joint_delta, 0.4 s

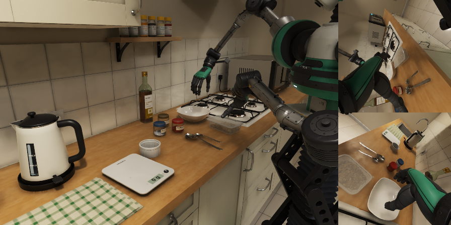R joints -16 135 -45 100 29 45 56, 328 -507 1087, 2 -2 -100, 73 69 0, 77, tips 15 1 125, 21 93 125, 4 93 125, -13 93 121, -27 94 107. L joints 50 24 -72 119 67 -56 -60, 290 -148 1081, 42 -39 -82, 66 75 -3, 96, tips 15 36 107, 21 -130 107, 4 -131 108, -13 -131 104, -31 -124 85. Torso joints 420. Camera 603 745 1385, -6 -95 -32, -100 7 -1

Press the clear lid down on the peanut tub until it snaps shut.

done
